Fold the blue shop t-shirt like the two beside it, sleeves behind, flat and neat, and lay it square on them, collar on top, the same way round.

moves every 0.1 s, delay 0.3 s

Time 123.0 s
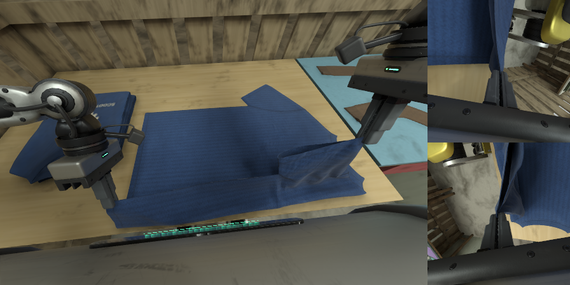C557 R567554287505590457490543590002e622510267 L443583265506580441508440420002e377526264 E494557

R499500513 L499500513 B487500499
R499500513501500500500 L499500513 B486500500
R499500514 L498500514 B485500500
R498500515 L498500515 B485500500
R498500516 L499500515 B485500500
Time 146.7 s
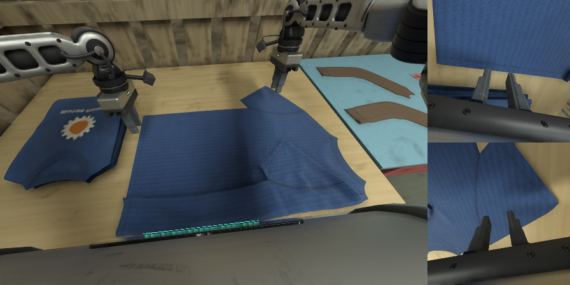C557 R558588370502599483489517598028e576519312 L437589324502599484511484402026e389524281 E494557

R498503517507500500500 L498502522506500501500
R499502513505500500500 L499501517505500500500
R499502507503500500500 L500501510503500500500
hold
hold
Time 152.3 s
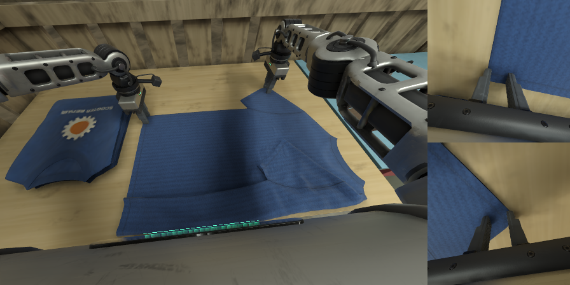C557 R558602386499600500489499599019e556537315 L435602343500600500511500401021e394530286 E494557

R500502500500500500495 L500503500500500500492
R500502500500500500495 L500504500500500500492
hold
hold
L500504501500500500495
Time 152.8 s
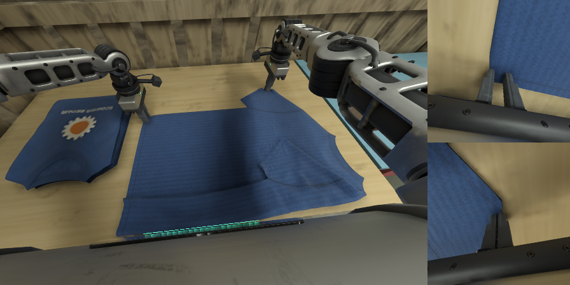C557 R558602386499600500489500599000e556537315 L435602343500600500511500401017e394530286 E494557

hold
hold
L499503500
hold
L500504500
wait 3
R500503500
hold
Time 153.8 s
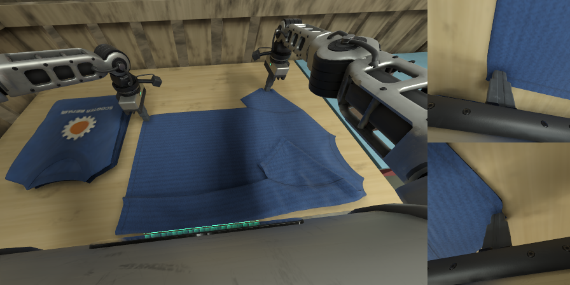C557 R558602386499600500489500599000e556537315 L435602343500600501511501401000e394530286 E494557

R500502500
hold
L499505500
hold
L500504500
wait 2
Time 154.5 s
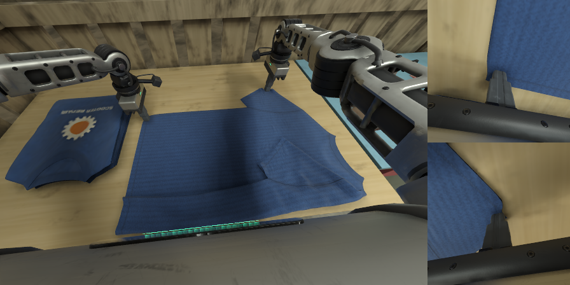C557 R558602386499600500489500599000e558536315 L435602343500600501511501401000e394530286 E494557

hold
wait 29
R500497500 L500499500
R500493499 L500495500
R501490498500500499500 L500492500
R501490498 L500490500500500499500
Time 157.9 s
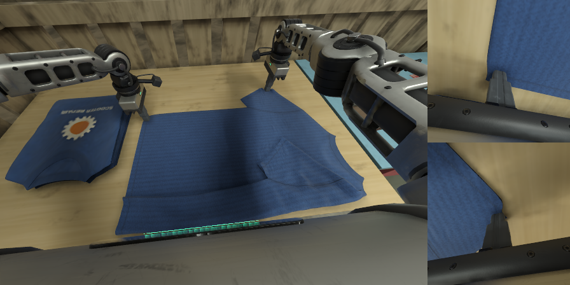C557 R558602386499600500489500599000e560535315 L435602342500600500511500401000e394530286 E494557

R500494499 L500493500
L500498500
hold
hold
R500500500499500500540 L500500500499500500540
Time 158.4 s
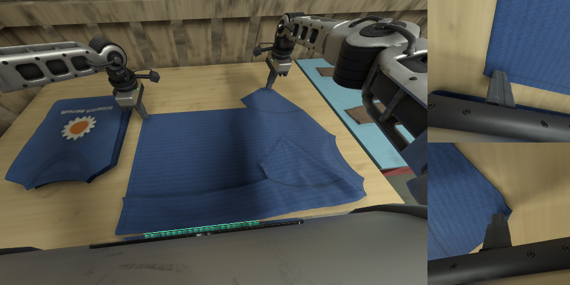C557 R558598385500600500489500599000e565531314 L435599342501600500511500401000e393528285 E494557

R500499500499500500540 L500499499499500501540
R500499500500500500526 L500499499500500501527
L501499499
hold
R499500500 L500499500
hold
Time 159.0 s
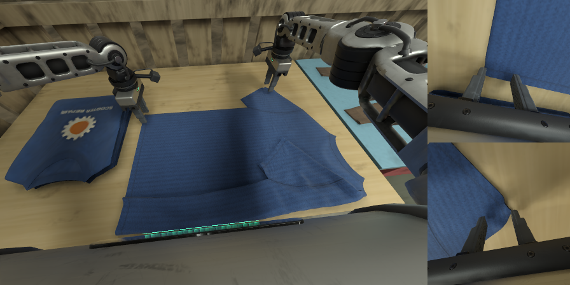C557 R558598385500600500489500599042e565531315 L435598342500600499511500401043e393528285 E494557

hold
R501500500500500500504 L500501500500500500504
R500501498 L500502500
R500502497 L500503499
R500503497500499501500 L500503499
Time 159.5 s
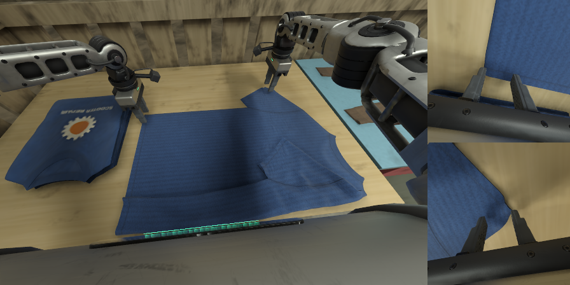C557 R558598385500600500489500599044e565531315 L435598342500600500511500401043e393528285 E494557

R500503497 L500504499500500499500
R500503498 L500504500
R500503499 L500504500
R500504499 L500504500
R500505500 L500504500
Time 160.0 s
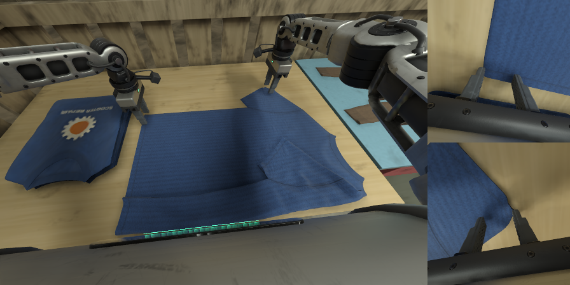C557 R558599384499600500488500599046e569531314 L435600341500600500511500401047e393529285 E494557

R500505500 L500504500
R499504500 L500504500
R500504500 L500504500
R500505500 L500504500
R500506500 L500505500
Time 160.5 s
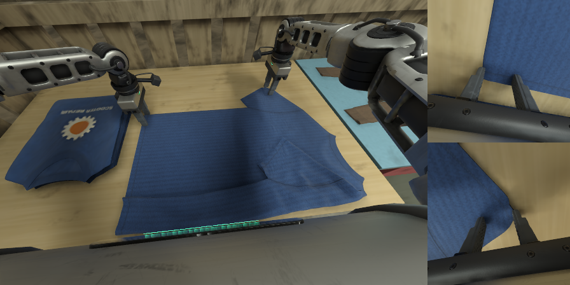C557 R558601384499600500488500599046e568532314 L435602341500600499512499401047e393530285 E494557

R500506500 L500506500
R500500500 L500500500
hold
hold
L500501500501500500497
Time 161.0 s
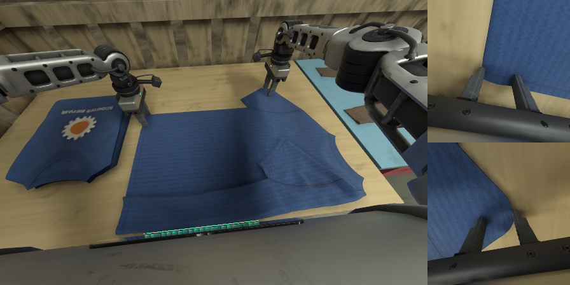C557 R558602384499600500488500599046e568533314 L435602342500600500512500401046e393530286 E494557

L500501500500500500490
hold
L500501501500500500509
hold
R500502500 L500502500
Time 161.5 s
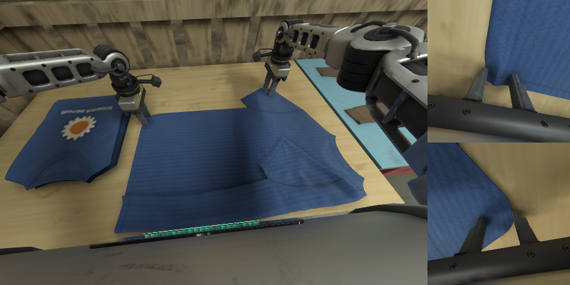C557 R558602384499600500488500599046e568533314 L435602341500600499512499401037e393530285 E494557

L500504500
R500502500 L500505500
R500503500
hold
hold
hold
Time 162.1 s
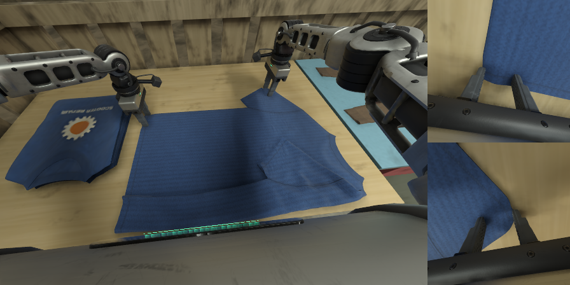C557 R558602384499600500488500599046e568533314 L435602342500600500512500401045e393530286 E494557

R500503500500500500490 L500505500500500500490
R500503500500500500490 L500504500500500500490
R500503500500500500490 L500504500500500500490
R500503500500500499490 L500504500500500500490
R501503500500500499490 L500504500501500500490
R501503500500500500490 L500504500501500500490
R500503500500500500491 L499504500500500500491
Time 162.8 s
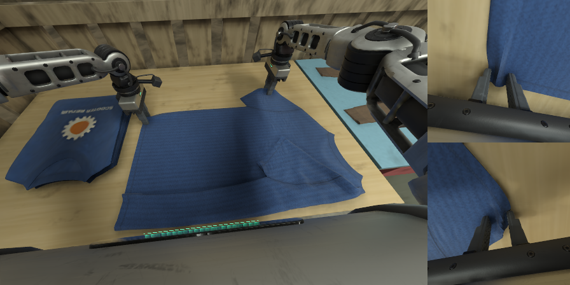C557 R558602384500600500488500599026e569533314 L435602342500600499512499401026e393530286 E494557

R500503501500500500492 L499504501500500500492
R500503501499500500495 L499504500500500500495
hold
hold
hold
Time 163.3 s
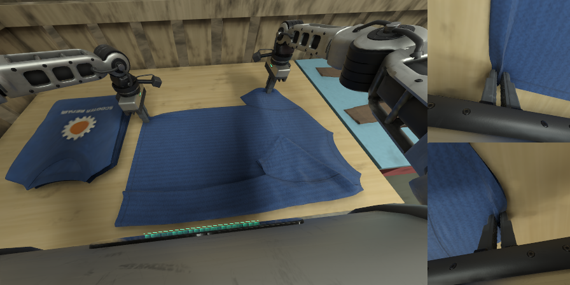C557 R558602384499600500488500599004e568533314 L435602342500600500512500401004e393530285 E494557

hold
R500504500500500500490
R500503500
hold
hold
hold
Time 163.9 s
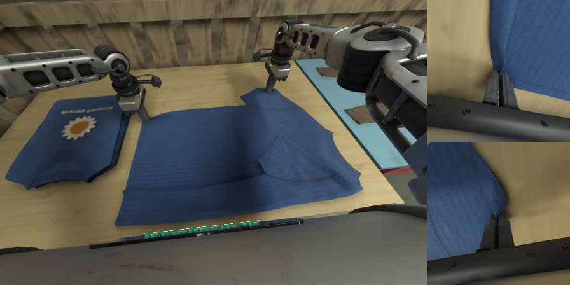C557 R558602384499600500488500599004e568533314 L435602342500600501511501401004e393530285 E494557

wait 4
R500500499 L500502499
R500497497 L500501499499500500500
R500494496 L499500499
R500491496 L500498498
R501488495 L500496498
R501487493 L500495498
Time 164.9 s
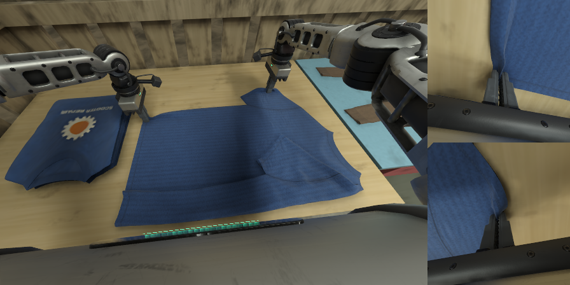C557 R558601382500600500488500599004e571531313 L435602341500600500511500401004e393530285 E494557

R501486491 L500494497
R501485490 L500493497
R501484489 L500493497
R502484488501500500500 L500493496
R502483487502500500500 L501493495
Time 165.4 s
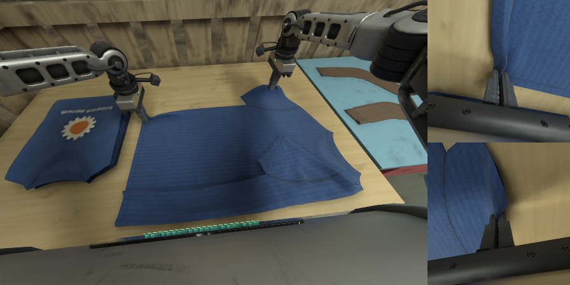C557 R559594378500600500488500599004e580525311 L435599340500600500511500401004e392529284 E494557

R502482486502501500500 L501492495501500500500
R501481484502501500500 L500492494502500500500
R501481482502500500500 L500492494
R502481482 L501492493501500501500
R503482482502500501500 L501493492502500501500
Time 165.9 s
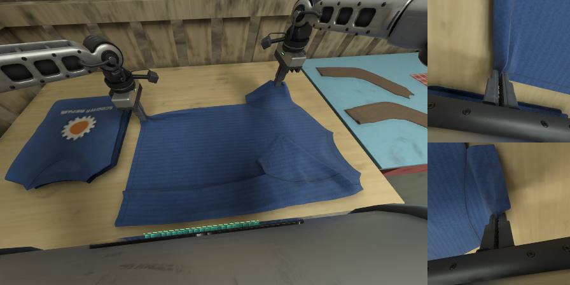C557 R559584371500600503489497599004e591518305 L435595337500600501511501401004e390527282 E494557

R502482481502500501500 L501494492
R502482480502500500500 L501493493502500500500
R502483481503500500500 L501494494503500500500
R502485482504500501500 L501495493503500500500
R502485482504500501500 L501496493503500500500
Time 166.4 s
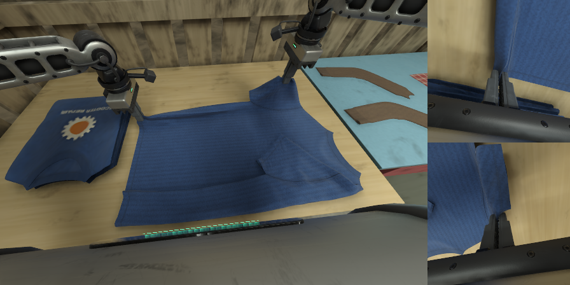C557 R561574361499600507489493599004e601512297 L436591333499600505512505401004e387525279 E494557

R502486483503500500500e513493484 L500496493503500500500
R502487483503500500500 L500496494503500501500
R502488484503500500500 L501496494503500501500
R502490485503500500500 L501497494503500500500
R501491487503500501500 L501498495503500500500
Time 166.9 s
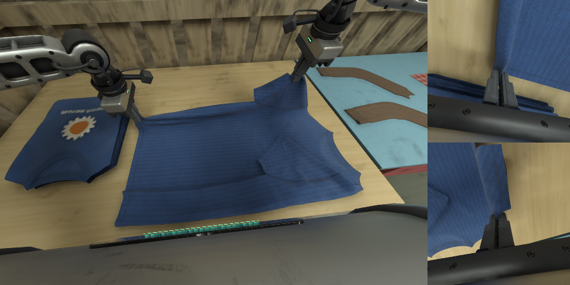C557 R562566351498599515489485598004e609510288 L436589330499599511511511401004e384524275 E494557

R501492488 L500498495
R501493489502500500500 L500499496502500500500
R501494491 L500499497
R500495493501500500500 L501499497501500500500
hold
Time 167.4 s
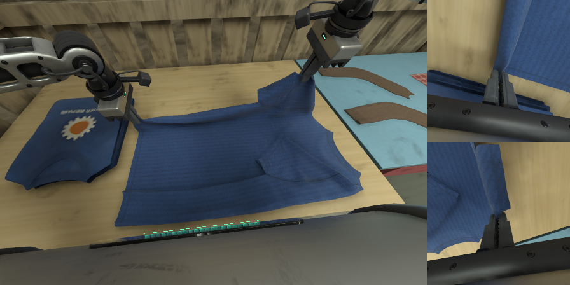C557 R562561344498598519489480597004e614510281 L436587327498599515511516402004e382524273 E494557

hold
R500500500
R500500500501500500500
hold
hold
R500500500
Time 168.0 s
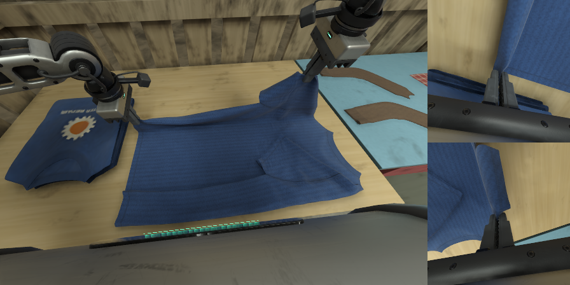C557 R562560342498598520489480597004e615510280 L437587326498599516511516402004e382524272 E494557

hold
R501500501 L500500502 B499500501
R501500503 L500500504 B497500502
R500500505 L501500506 B495500503
R500500506500501500500 L501500508 B493500504
R502500508 L501500510 B491500505
R502500509 L501500512501501500500 B489500506
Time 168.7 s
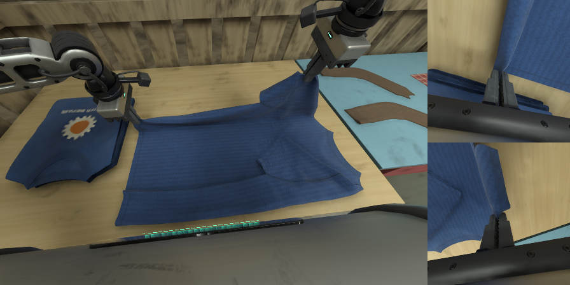C557 R563560342498598521489479597004e615510280 L437587327498599516511516402004e382524273 E494557

R503499510501501500500 L502500514 B487500507
R503499511 L503500516500501500500 B486500508
R504500511500501500500 L503500517500501500500 B486500509
R504501512500502500500 L503500518500502501500 B485500509
R505500512500502500500 L504500518 B484500509
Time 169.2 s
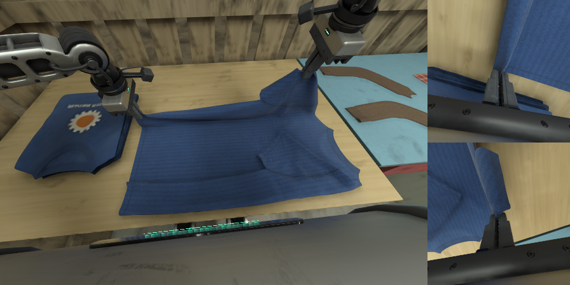C557 R564560348498598521490479597004e613510282 L438587334499599517510517402004e386524276 E494557

R506499511 L505500518501501500500e511496511 B484500509
R506500511500502500500e496497504 L506500519501502500500e512497511 B484500509
R506500511 L506499519 B485500509
R506499511501502500500 L506500517500502500500 B486499509
R507501509 L505500517 B487499508
